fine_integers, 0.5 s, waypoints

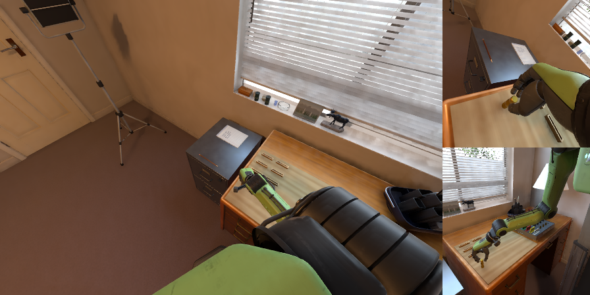R 389 -312 67, 0 0 -100, 92 -39 0, 21, tips 15 29 125, 24 65 126, 7 66 125, -10 40 66. Base. Head -28 52. Camera 117 -36 842, 54 -29 -79, -47 -88 0
38938,-31161,6663,-26176,-17370,33,2138,1472,2885,12487,2379,6465,12574,661,6582,12533,-1001,4031,6604,0,0,0,-4878,9067

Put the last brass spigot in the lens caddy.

38938,-31176,6051,-26175,-17369,31,0,1465,3465,12406,2397,5777,12502,661,5620,12540,-998,4032,6549,-1,0,6,-4854,9068
